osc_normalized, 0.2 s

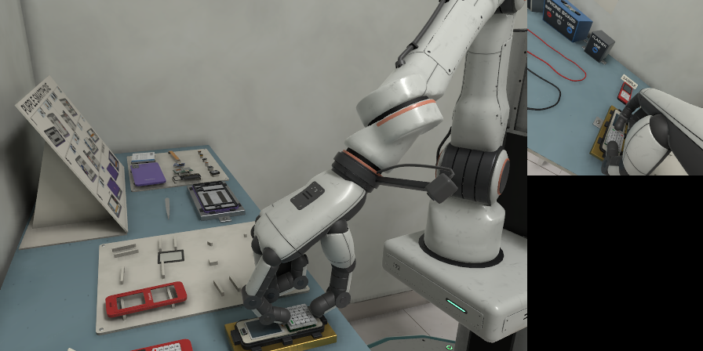R 571 164 22, 0 -1 -100, 98 -18 0, 14, tips 25 42 155, 24 90 157, 9 63 92, -15 59 82, -31 59 74. Base. Camera 829 577 394, -43 -84 -34, -89 45 -1

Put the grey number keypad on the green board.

[0.003, 0.003, -0.015, 0.000, 0.000, 0.000, 1.00, 0.000, 0.000, 0.000, 0.000, 0.000, 0.000, 0.000, 0.000, 0.000, 0.000, 0.000, 0.000, 0.000, 0.000, 0.000, 0.000, 0.000, 0.000]
